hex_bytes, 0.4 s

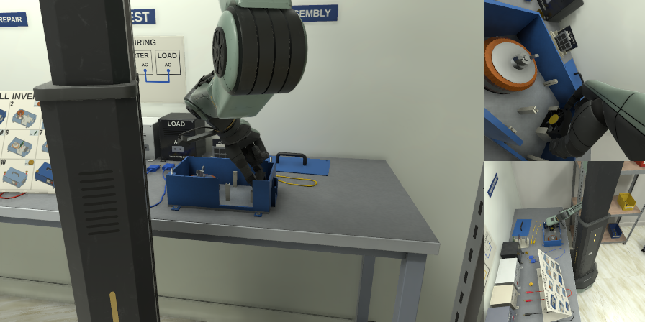R 38 320 865, 48 87 -12, 20 3 98, 47, tips 19 11 149, 20 102 150, 8 52 82, -14 51 72. Base. Camera 381, 0 30 95, 100 0 0

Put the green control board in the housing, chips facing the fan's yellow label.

79B7FC74C80080080098580680D8007F97F180180080083B8017E8840800800800
